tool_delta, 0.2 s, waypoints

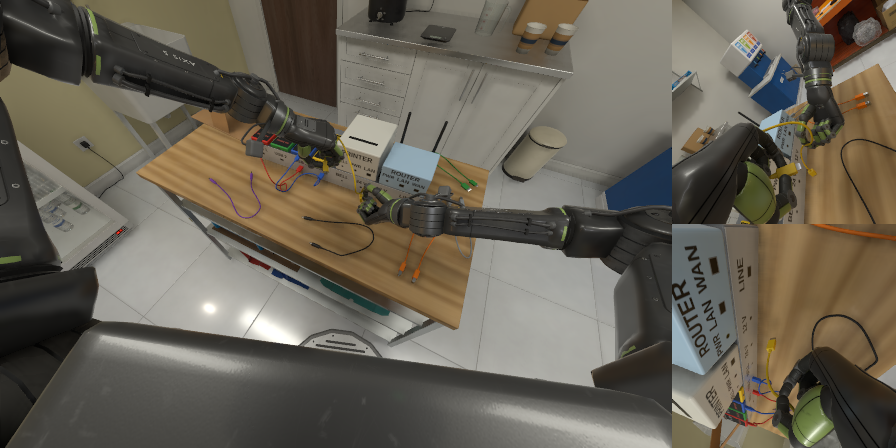R 72 466 413, -61 0 79, -1 100 0, 0, tips 18 38 108, 19 51 108, 7 45 63, -10 43 55, -22 42 51. L -22 385 418, 21 97 12, -98 21 1, 1, tips 17 -34 106, 19 -56 108, 6 -45 63, -10 -42 56, -22 -41 51. Base. Head 7 57. Camera 602, 0 84 54, 100 0 0

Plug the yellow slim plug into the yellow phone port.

R500500500500500500501t501512493i503489492m500500500r500500500l500500500 L496498478500500500499t503479487i504519486m500501500r500500500l500500500 B500500500
